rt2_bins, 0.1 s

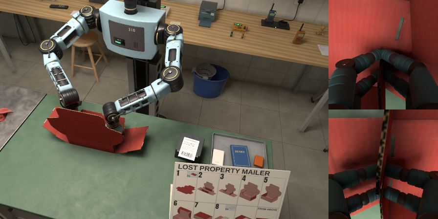R 536 -124 844, 7 -9 -99, -12 99 -10, 0, tips 19 -8 110, 19 8 110, -19 8 110, -19 -9 110. L 527 105 841, -2 -2 -100, -30 95 -2, 0, tips 19 3 130, 19 -7 131, -19 -7 131, -19 5 128. Base. Camera 1155 529 1882, -65 -19 -74, -33 94 5

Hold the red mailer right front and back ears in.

0 128 128 128 128 128 128 254 128 130 127 128 126 126 128 126 126 128 131 126 128 128 128 128 128 128 255 128 128 128 128 128 128 128 128 128 128 128 128 128 128 128
